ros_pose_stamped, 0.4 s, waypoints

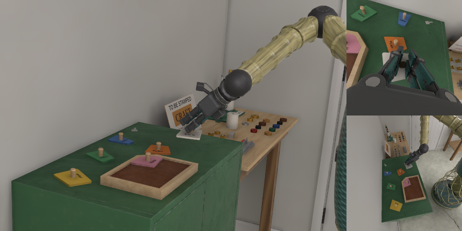R 693 -266 1009, 69 -11 -71, -18 -98 -2, 15. Base. Camera 163 1401 1512, 32 -91 -26, -94 -35 6
pose: {position: {x: 0.6931, y: -0.2660, z: 1.0095}, orientation: {x: 0.921, y: -0.086, z: 0.378, w: 0.026}}
gripper: {position: 0.0152}
base: {forward: 0.0000, left: 0.0000, turn_left: 0.000}

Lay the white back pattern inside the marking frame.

pose: {position: {x: 0.6888, y: -0.2000, z: 1.0087}, orientation: {x: 0.914, y: 0.117, z: 0.384, w: -0.060}}
gripper: {position: 0.0003}
base: {forward: -0.0001, left: 0.0000, turn_left: 0.000}
